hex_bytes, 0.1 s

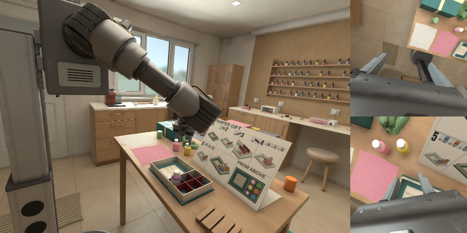R 78 326 821, 12 92 37, 93 3 -37, 50. L -364 -62 1230, 0 100 0, 61 0 -80, 110. Base. Camera 466, 2 22 97, 100 -8 0

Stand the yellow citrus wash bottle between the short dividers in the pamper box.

8AD7CF84B7B27C28A18D0800800800800800800000800800800
